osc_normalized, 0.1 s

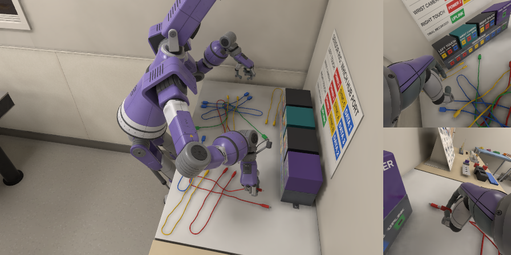R 366 -452 50, 31 -13 -94, -37 -93 0, 0, tips 18 35 106, 19 56 108, 6 44 63, -10 43 56. L 421 153 169, -2 -17 -98, -89 45 -6, 14, tips 17 -26 107, 17 -68 108, 6 -43 74, -10 -40 66. Base. Camera 93 -1096 1041, 2 72 -69, 100 -6 -3

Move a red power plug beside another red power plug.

[-0.088, -0.114, 0.017, 0.005, -0.001, -0.047, 1.00, 0.004, 0.016, -0.010, 0.003, -0.016, -0.010, 0.000, 0.000, 0.000, 0.000, 0.000, 0.000, 0.000, 0.000, 0.000, 0.000, 0.000, 0.000, 0.71, 0.000, 0.000, 0.000, 0.000, 0.000, 0.000, 0.000, 0.000, 0.000, 0.000, 0.000, 0.000, 0.000, 0.000, 0.000]
